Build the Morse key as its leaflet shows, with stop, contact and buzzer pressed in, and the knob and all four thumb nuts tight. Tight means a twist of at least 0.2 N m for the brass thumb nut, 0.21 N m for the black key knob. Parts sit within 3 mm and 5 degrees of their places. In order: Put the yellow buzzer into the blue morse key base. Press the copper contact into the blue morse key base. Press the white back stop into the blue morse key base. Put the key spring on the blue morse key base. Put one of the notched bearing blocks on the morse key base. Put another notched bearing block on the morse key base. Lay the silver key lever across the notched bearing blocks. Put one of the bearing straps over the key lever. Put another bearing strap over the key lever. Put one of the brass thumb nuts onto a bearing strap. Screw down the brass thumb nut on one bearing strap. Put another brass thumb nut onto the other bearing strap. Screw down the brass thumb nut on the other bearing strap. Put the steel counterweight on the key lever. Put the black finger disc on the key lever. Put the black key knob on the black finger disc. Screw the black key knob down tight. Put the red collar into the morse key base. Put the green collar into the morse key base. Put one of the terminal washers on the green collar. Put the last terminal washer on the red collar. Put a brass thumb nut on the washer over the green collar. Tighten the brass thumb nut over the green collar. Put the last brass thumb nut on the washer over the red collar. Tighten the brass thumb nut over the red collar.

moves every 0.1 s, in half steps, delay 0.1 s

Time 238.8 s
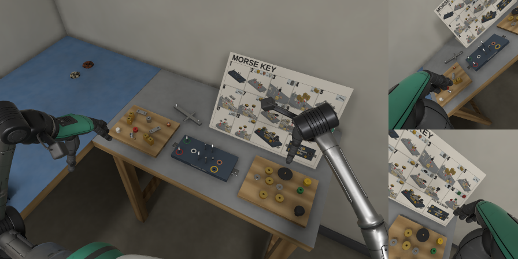C550 R569649359500600500558500581096t515488623i521606624m504606625r487607622l472604602e583633265 L435645352500600500442500419096t515512623i521394624m504394625r487393622l472396602e384668310

hold
R500492498e499488496 L500494498
R497476496e496464489 L497478496e503486504
R497456496502500500500e491440483 L497462496502500500500e503470504
R497446496e485430485 L499450496e500456502
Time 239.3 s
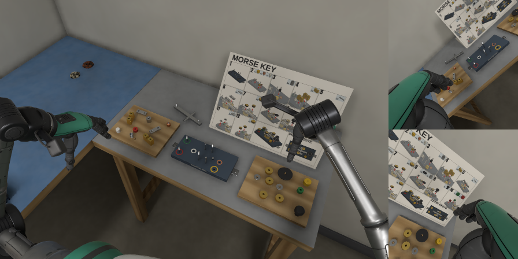C550 R569643359500600500558500582096t515488623i521606624m504606625r487607622l472604602e582626263 L435640351500600501442501419096t515512623i521394624m504394625r487393622l472396602e384664311

R500444498e483432487 L499446496e501448504
R500450500e482436489 L500448500e500450502
R502458502e484442491 L501454504e500454500
R502462502e486448492 L503460504e500456498
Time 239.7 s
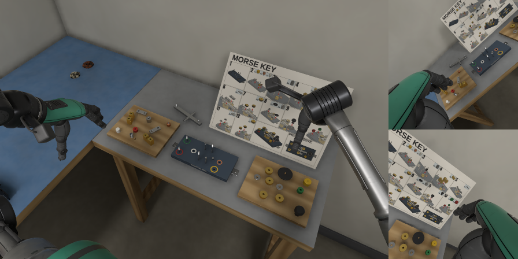C550 R569632359500600500558500581096t515488623i521606624m504606625r487607622l472604602e578612261 L435629351500600501442501419096t515512623i521394624m504394625r487393622l472396602e384653311

R502472502e488454492 L502470502e499464494
R502488502e493466495 L502484502498500500500e498480492
R502500502500500500500
hold
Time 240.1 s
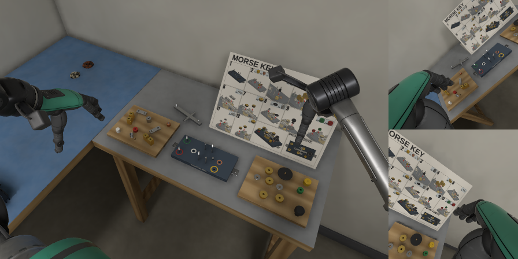C550 R569628359500600500558500581096t515488623i521606624m504606625r487607622l472604602e576604259 L435625351500600500442500419096t515512623i521394624m504394625r487393622l472396602e384648310

hold
hold
hold
B502503501
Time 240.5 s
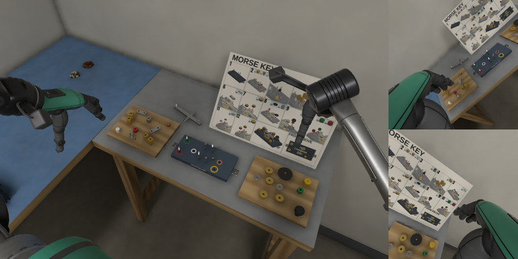C550 R570629359500600500558500581096t515488623i521606624m504606625r487607622l472604602e576605259 L436625352500600500442500419096t515512623i521394624m504394625r487393622l472396602e384648310

B507511505
B514523510
B520534514
B525542518
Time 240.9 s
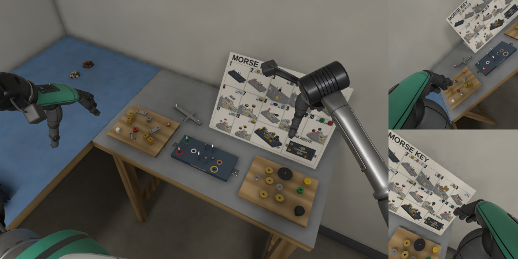C550 R563628370500600501556499583096t515488623i521606624m504606625r487607622l472604602e571605272 L429624359500600500444500417096t515512623i521394624m504394625r487393622l472396602e377648317

B529548521
B531552522
B531553522
B531551522
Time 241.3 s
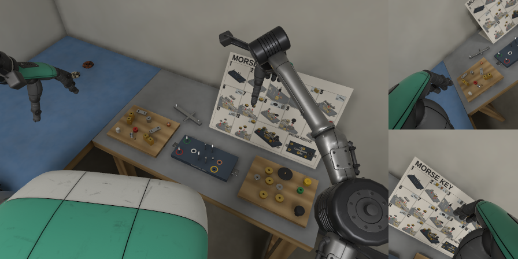C550 R542629400500600500550500586096t515488623i521606624m504606625r487607622l472604602e558605301 L409625380500600500450500414096t515512623i521394624m504394625r487393622l472396602e362648334

B529547521
R500498498 B524541518
B519532513
B513520508
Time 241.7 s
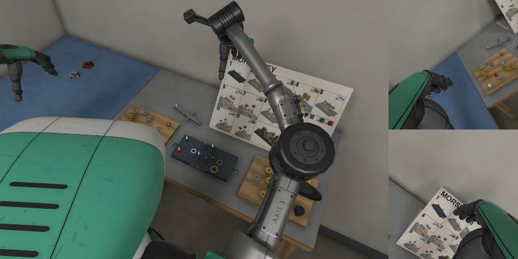C550 R524629422500600500546500589096t515488623i521606624m504606625r487607622l472604602e546605323 L392626396500600499454499411096t515512623i521394624m504394625r487393622l472396602e348648346

B506509504
hold
hold
hold
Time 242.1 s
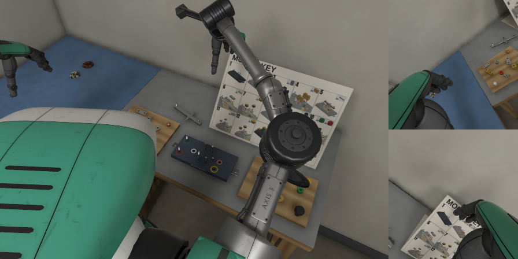C550 R523628424500600500545500589096t515488623i521606624m504606625r487607622l472604602e544605326 L391625396500600500455500411096t515512623i521394624m504394625r487393622l472396602e346648347

hold
hold
hold
hold
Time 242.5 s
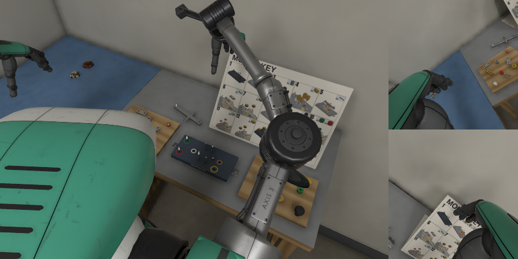C550 R522629424500600500545500589096t515488623i521606624m504606625r487607622l472604602e544605327 L391625397500600500455500411096t515512623i521394624m504394625r487393622l472396602e346648348

hold
hold
E499500
E483504
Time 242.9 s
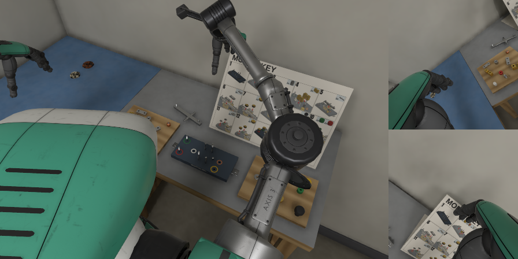C550 R522629424500600500545500589096t515488623i521606624m504606625r487607622l472604602e544605326 L391625396500600500455500411096t515512623i521394624m504394625r487393622l472396602e346648347

E456512
E427520
E412524
E419521
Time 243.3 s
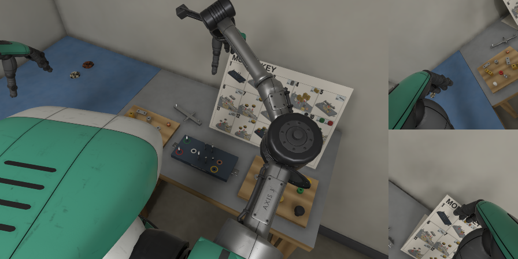C550 R522629424500600500545500589096t515488623i521606624m504606625r487607622l472604602e544605326 L391625396500600500455500411096t515512623i521394624m504394625r487393622l472396602e346648347

E446514
hold
hold
hold
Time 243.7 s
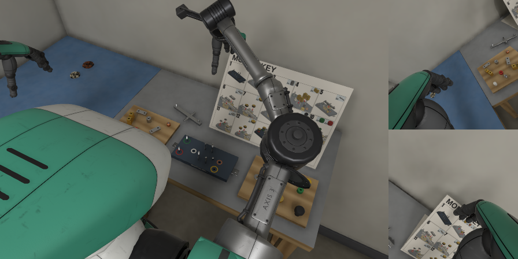C550 R522629424500600500545500589096t515488623i521606624m504606625r487607622l472604602e544605326 L391625396500600500455500411096t515512623i521394624m504394625r487393622l472396602e346648347

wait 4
Ri499500500m500493500r500499500
Ri497500500m500467494r500480501l501492504
Ri495500500m501445473r501448487l503463506
Rm502451457r502438457l507439486
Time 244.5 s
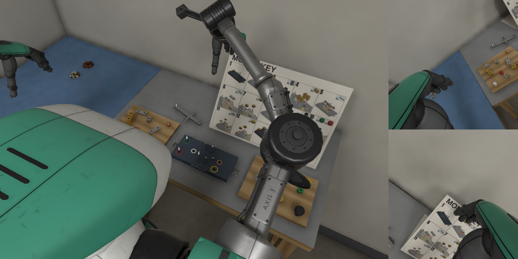C550 R522629424500600500545500589091t515488623i519606624m504582622r487593623l472598605e544605326 L391625396500600500455500411096t515512623i521394624m504394625r487393622l472396602e346648347

Ri497500500m502474462r502460448l506448460
Rr502488462l504475456
Rm500498493r501499488l500497472
Rm500499494r500500498l500500492
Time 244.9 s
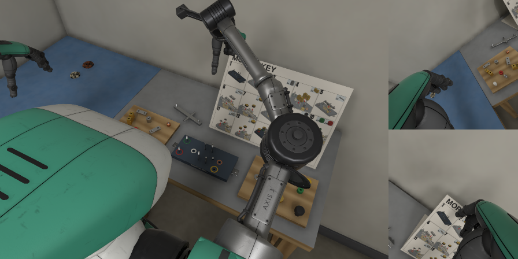C550 R522629424500600500545500589071t515488623i515605624m506544579r490540569l479538566e544605326 L391625396500600500455500411096t515512623i521394624m504394625r487393622l472396602e346648347

Rt500502501i500493502r500500497l500501496
R503502496t500508501i500488501
R505504493t500512501i500485501
R510506488500498500500t500513501i500489500
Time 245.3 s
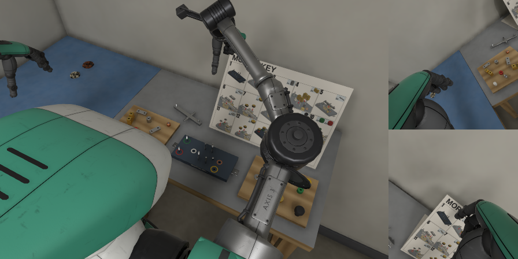C550 R522629424500600500545500589062t515492624i515595626m506543574r490540566l478539560e545605326 L391625396500600500455500411096t515512623i521394624m504394625r487393622l472396602e346648347

R514508484500496500500i500489500
R520512478500494500500i500488500
R524516472500494500500t500503498i500489500
R529520465500492500500t500508499i500495500
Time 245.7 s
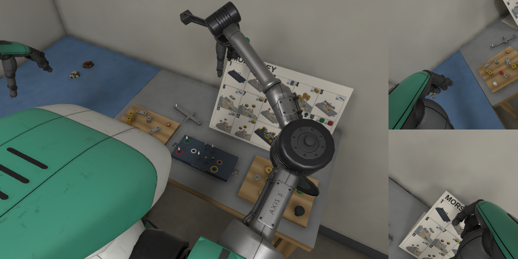C550 R526631420500600501542499591043t515504625i515580626m506543574r490540566l478539560e552607322 L391625396500600500455500411096t515512623i521394624m504394625r487393622l472396602e346648347

R533524460498492501500t500511500i500496500
R540526455498490501500t500512500
R544528450498490501500t500504500i500493499
R552532444500488500500t501517497i502480495m500500498r500500498l501500498
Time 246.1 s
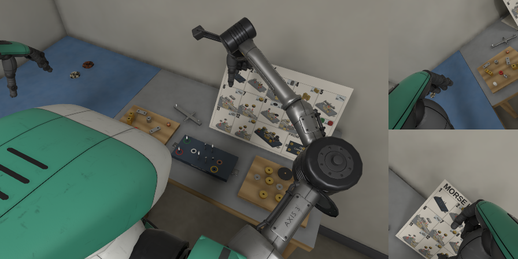C550 R534637411500600501536499593028t515516624i515574626m506543574r490540566l478539560e564611312 L391625396500600500455500411096t515512623i521394624m504394625r487393622l472396602e346648347

R556534439500486500500t500502500i500501500m500501500r499500500l501500500
R556534435498486501500t499500500r500500501
R553534432498488501500t499495501r500500501
R551536433498488501500m500500501
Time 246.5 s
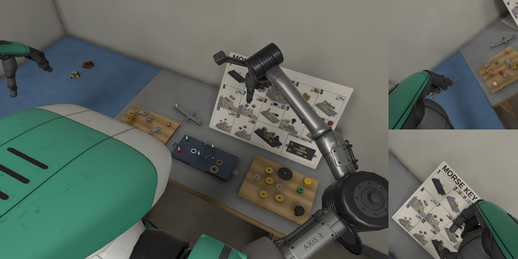C550 R546644397500600501527499596023t515520624i516572625m506544574r490540566l479539560e575617296 L391625396500600500455500411096t515512623i521394624m504394625r487393622l472396602e346648347

R553536437498486501500
R556540439498486501500
R560542442500486500500
R561542444500486500500
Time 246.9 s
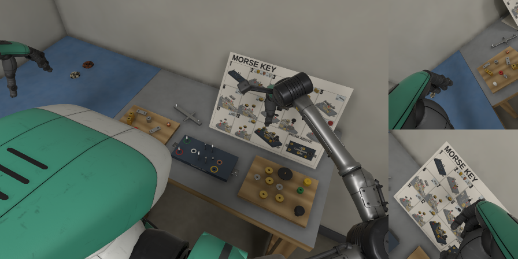C550 R558653384500600500517500599025t515519624i515574625m506544574r490540566l479539560e581623278 L391625396500600500455500411096t515512623i521394624m504394625r487393622l472396602e346648347

R560540446498488501500
R563542452498488501500
R559542458500488500500
R548534471500490500500
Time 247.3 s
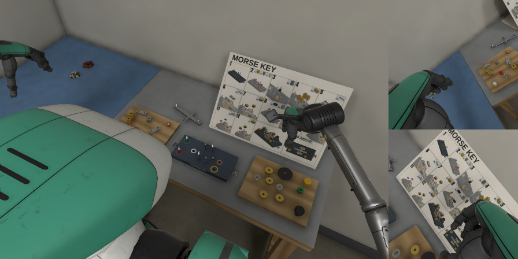C550 R571662373500600500507500600025t515519624i515574625m506544574r490540566l479539560e582627264 L391625396500600500455500411096t515512623i521394624m504394625r487393622l472396602e346648347

R533524485500494500500
R521516493500496500500e500494491
R514512497e499470494
R508504498e500466496
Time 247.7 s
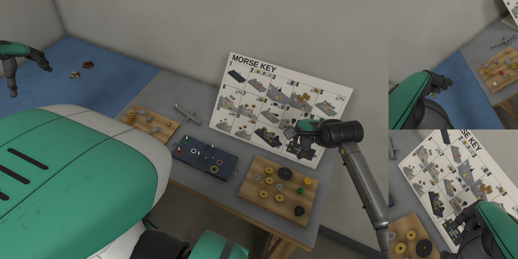C550 R578667370500600500502500600025t515519624i515574625m506544574r490540566l479539560e582625261 L391625396500600500455500411096t515512623i521394624m504394625r487393622l472396602e346648347

hold
hold
hold
hold
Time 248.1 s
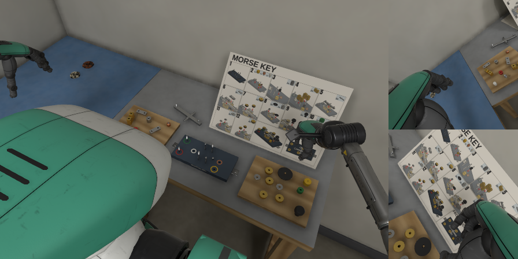C550 R579667370500600500502500600025t515519624i515574625m506544574r490540566l479539560e581623261 L391625396500600500455500411096t515512623i521394624m504394625r487393622l472396602e346648348

hold
R499500498
R497500499499500503500
R492502502500504509500
R482502505501508515500
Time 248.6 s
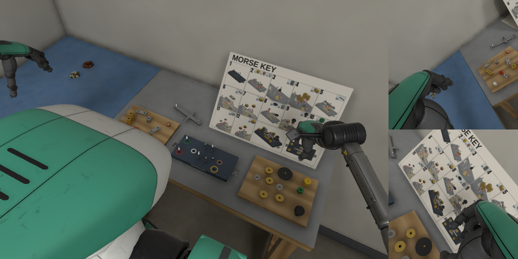C550 R578668370497600500504500600025t515519624i515574625m506544574r490540566l479539560e581623261 L391625396500600500455500411096t515512623i521394624m504394625r487393622l472396602e346648348

R473502505500512522500
R465502507500518531500
R459500508500522538500
R451498510499524546500
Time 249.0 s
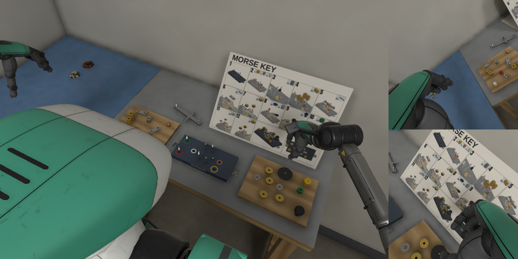C550 R569668371475597502516502599025t515519624i515574625m506544574r490540566l479539560e581624261 L391625396500600500455500411096t515512623i521394624m504394625r487393622l472396602e346648348

R446494512498528553500
R443490516496534563500
R442482519493538569500
R443474520490540577500
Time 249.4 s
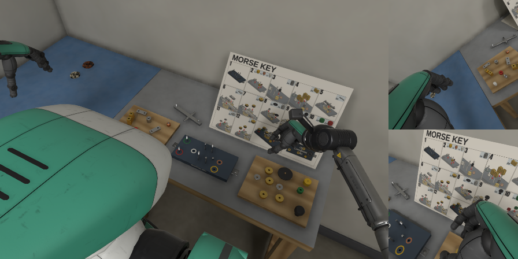C550 R556665375437577510536518592025t515519624i515574625m506544574r490540566l479539560e582626262 L391625396500600500455500411096t515512623i521394624m504394625r487393622l472396602e346648348

R446464526488544585500
R453454531485548593500
R464444534483550599500e500520500
R478438536481550607500
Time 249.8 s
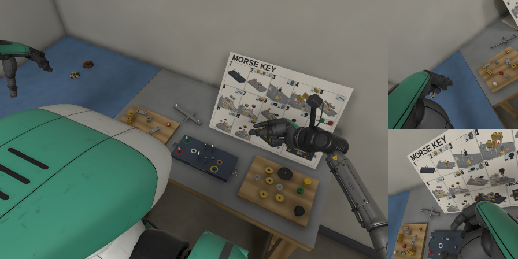C550 R544653382408524533540555573025t515519624i515574625m506544574r490540566l479539560e582629263 L391625396500600500455500411096t515512623i521394624m504394625r487393622l472396602e346648348

R498436539476552616500
R519438542473554622500
R541448540469556628500
R559464535465554633500
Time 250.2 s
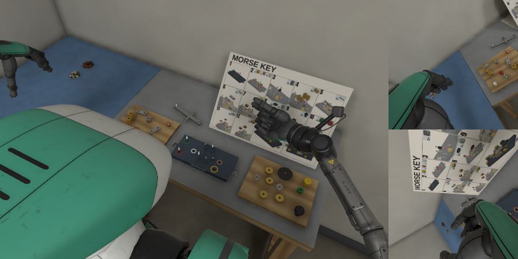C550 R549638392439460569497587548025t515519624i515574625m506544574r490540566l479539560e582632262 L391625396500600500455500411096t515512623i521394624m504394625r487393622l472396602e346648348

R571488529465552637500
R581510521464554640500
R585536512462554644500
R583556500464556644500
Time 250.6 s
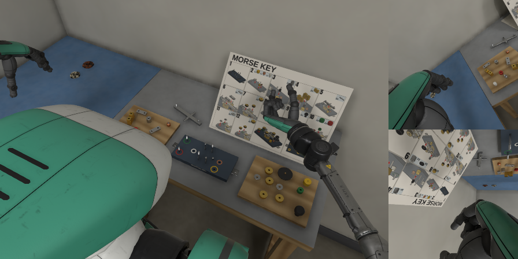C550 R569639398521462590430559541025t515519624i515574625m506544574r490540566l479539560e581634261 L391625396500600500455500411096t515512623i521394624m504394625r487393622l472396602e346648348

R577574487468558638500
R571580477469558627500
R567580468470558612500
R559574458472556598500
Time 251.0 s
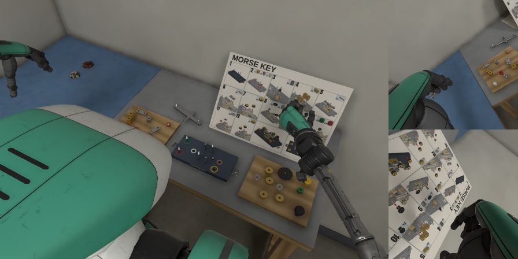C550 R586659393565529570427498568025t515519624i515574625m506544574r490540566l479539560e581637260 L391625396500600500455500411096t515512623i521394624m504394625r487393622l472396602e346648348

R549566452472554584500
R541554449470548572500e497506495
R534544449470540560500
R522536446471532553500e499506494
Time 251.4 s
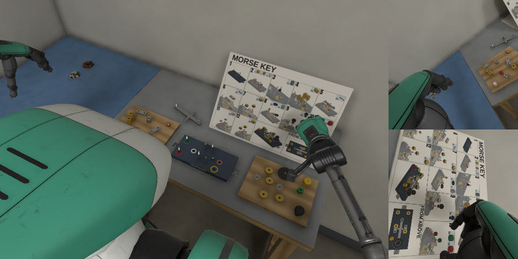C550 R596674381554576536462484591025t515519624i515574625m506544574r490540566l479539560e581638258 L391625396500600500455500411096t515512623i521394624m504394625r487393622l472396602e346648347

R514524448473524548500
R507518452475518542500e499506494
R500504457479514538500
R492504459481508537500
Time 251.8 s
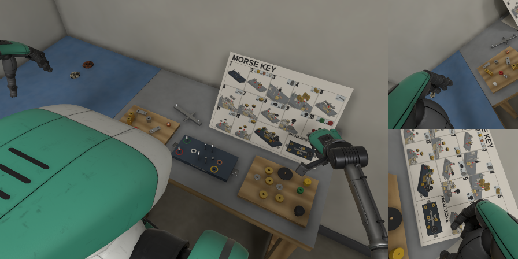C550 R596679370529595513481492598025t515519624i515574625m506544574r490540566l479539560e580638257 L391625396500600500455500411096t515512623i521394624m504394625r487393622l472396602e346648348

R491496464485504532500e498504496
R489492470487502527500
R487494475490500523500
R490492480492500520500
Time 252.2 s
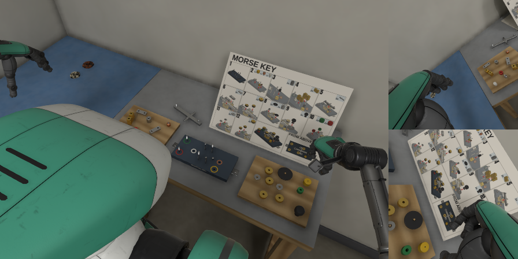C550 R593678362508600503484498599025t515519624i515574625m506544574r490540566l479539560e580638255 L391625396500600500455500411096t515512623i521394624m504394625r487393622l472396602e346648347

R492494484494500514500
R494494489496500509500
R497496495498500505500
hold
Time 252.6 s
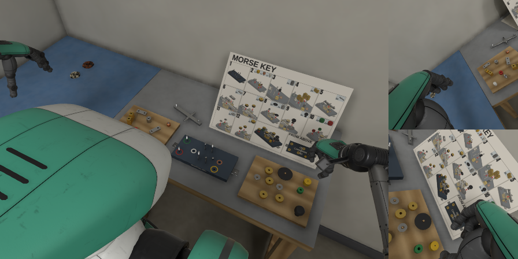C550 R591676360500600500484500599025t515519624i515574625m506544574r490540566l479539560e580638255 L391625396500600500455500411096t515512623i521394624m504394625r487393622l472396602e346648347

hold
R502510504
R505522506
R510536511
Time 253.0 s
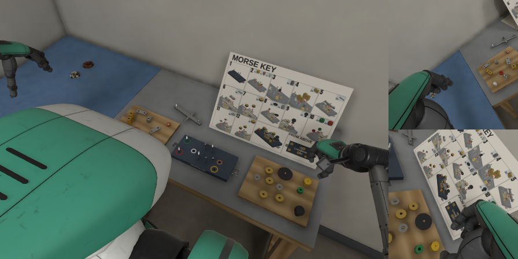C550 R592679360500600500484500599025t515519624i515574625m506544574r490540566l479539560e580639256 L391625396500600500455500411096t515512623i521394624m504394625r487393622l472396602e346648347

R513550516
R514560518500498500500
R514564518
R511564512
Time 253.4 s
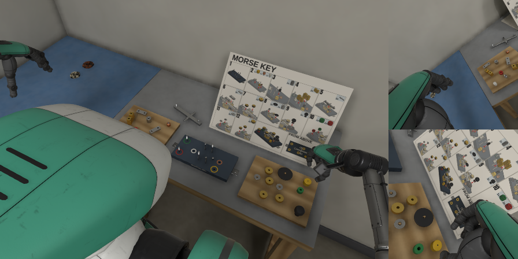C550 R595691364499600500483500599025t515519624i515574625m506544574r490540566l479539560e580644260 L391625396500600500455500411096t515512623i521394624m504394625r487393622l472396602e346648347

R508560507
R504544503
R501526502
R500512500
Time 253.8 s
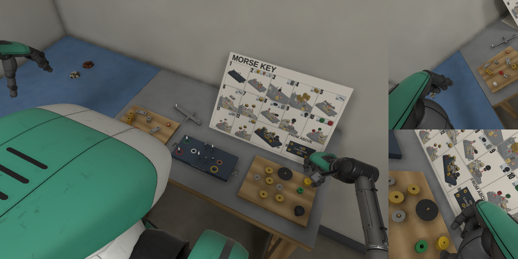C550 R596701365500600500483500599025t515519624i515574625m506544574r490540566l479539560e579647262 L391625396500600500455500411096t515512623i521394624m504394625r487393622l472396602e346648347

hold
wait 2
R501500497t500503500i500498500
R501504497t500505500i500496500m500500499
R501508497t500501500i499500500m500499500
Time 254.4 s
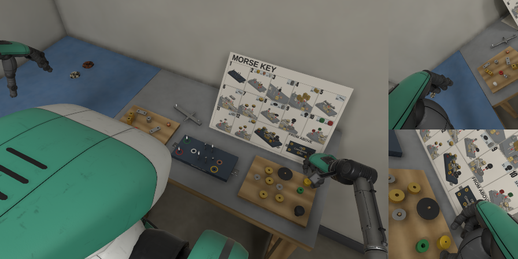C550 R596702365500600500483500599023t515520624i515573625m506544574r490540566l479539560e579647261 L391625396500600500455500411096t515512623i521394624m504394625r487393622l472396602e346648347

R501510497t500505499i500495499m500500499
R502510499t500500501i500499500m500500501
R500510500t500499500
R500512500t500498500
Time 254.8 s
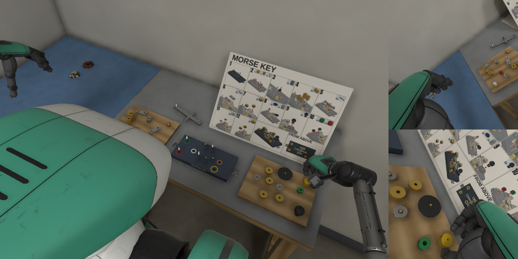C550 R596704365500600500483500599018t515523624i515570625m506543574r490540566l479539560e579648262 L391625396500600500455500411096t515512623i521394624m504394625r487393622l472396602e346648347

R502512499
R502510499
R502506499
R500504500
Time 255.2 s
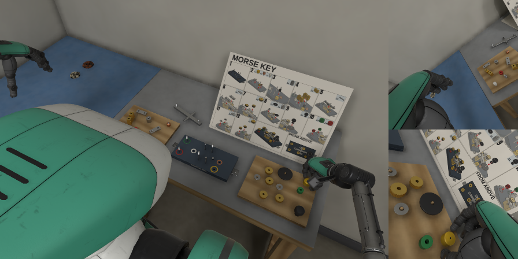C550 R596706364500600500483500599020t515522624i515571625m506543575r490540566l479539560e579649262 L391625396500600500455500411096t515512623i521394624m504394625r487393622l472396602e346648347

hold
hold
hold
Rt500504500i500496500
Rt500505500i500495500
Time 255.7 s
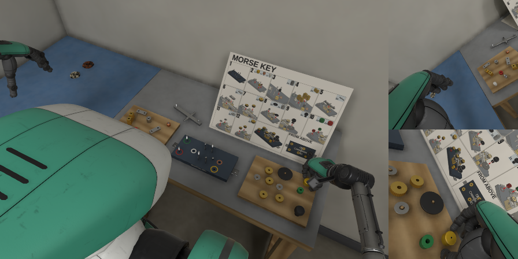C550 R596707364500600500483500599019t515523624i515570625m506543575r490540566l479539560e579649262 L391625396500600500455500411096t515512623i521394624m504394625r487393622l472396602e346648347

Ri500495500
Rt500504500i500495500
Rt500503500i500495500
Rt500503500i499500500
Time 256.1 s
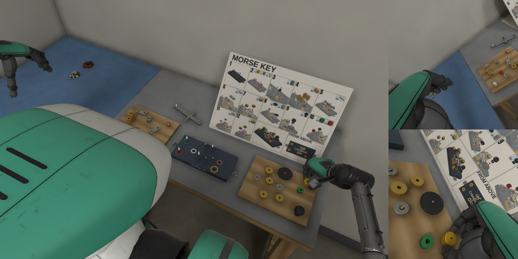C550 R596707365500600500483500599011t515528624i515565626m506543575r490540566l479539560e579649262 L391625396500600500455500411096t515512623i521394624m504394625r487393622l472396602e346648347

Rt500504500
Rt500501500i501495499
Rt501511497i503483495m500500497r500500498l500500498
Rt502521492i505474490r500500497
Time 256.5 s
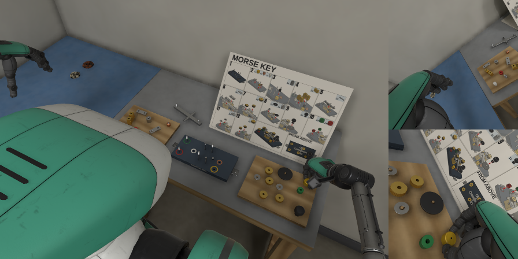C550 R596707365500600500483500599009t515530624i515564626m506544574r490540566l479539559e579649262 L391625396500600500455500411096t515512623i521394624m504394625r487393622l472396602e346648347

Rt503526490i505471488m500500497r500500497l500500497
Rm500500497r500500497
R499498498m500500497r500500497l501501498
Rm500500497r500500497l501501498
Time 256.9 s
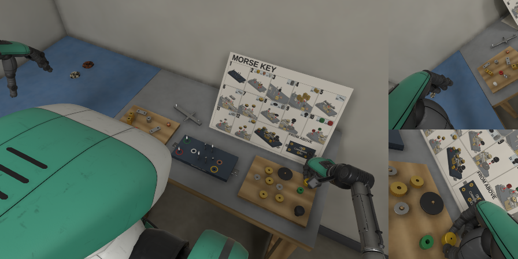C550 R596707365500600500483500599007t515531624i515563625m506544570r490540562l479540556e579649262 L391625396500600500455500411096t515512623i521394624m504394625r487393622l472396602e346648347

Rm500500497r500500497l501501498
R502498499m500500497l500500498
R502494499m500500497r500501497l500500498
R502486499
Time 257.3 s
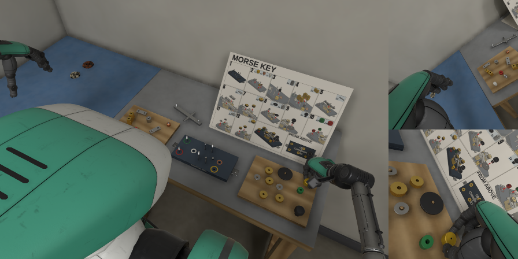C550 R596706365500600500483500599007t515531624i515563625m507544566r490540559l479540553e579649262 L391625396500600500455500411096t515512623i521394624m504394625r487393622l472396602e346648347

R499474498m500500497l500501498
R499464498
R496456500m500501498r499501499
R484454504
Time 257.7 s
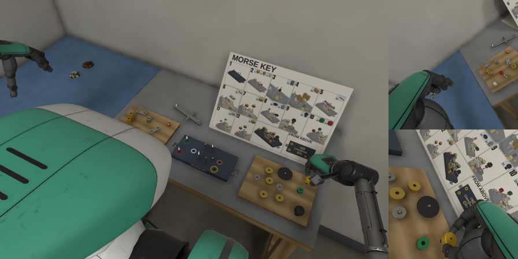C550 R596699364500600500483500599008t515531624i515563625m507544563r490541557l478541551e579647261 L391625396500600500455500411096t515512623i521394624m504394625r487393622l472396602e346648347

R463458508
R440468511r500502499
R422484515
R414496517
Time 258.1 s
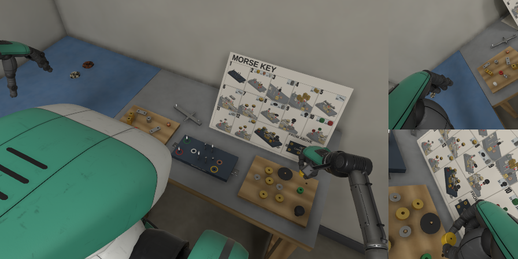C550 R584693367500600500483500599008t515531624i515563625m507545563r490543556l478541551e579645260 L391625396500600500455500411096t515512623i521394624m504394625r487393622l472396602e346648347

R412502516
R413502515
R413498514
R413496514
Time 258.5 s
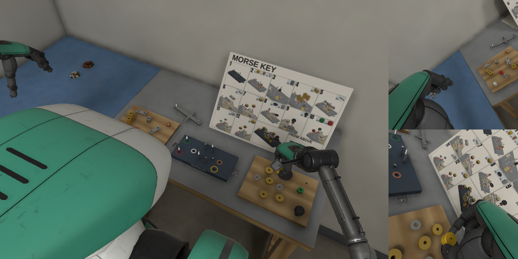C550 R565693370500600500483500599008t515531624i515563625m507545563r490543556l478541551e579647263 L391625396500600500455500411096t515512623i521394624m504394625r487393622l472396602e346648347

R413496515
R412498516
R412500516
R412500516
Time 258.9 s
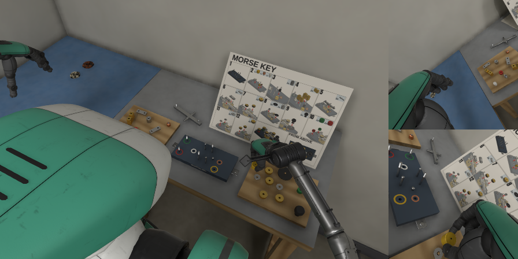C550 R546692373500600500483500599008t515531624i515563625m507545563r490543556l478541551e578652270 L391625396500600500455500411096t515512623i521394624m504394625r487393622l472396602e346648347

R411496515
R412496512e487518549
R419502513
R433512510
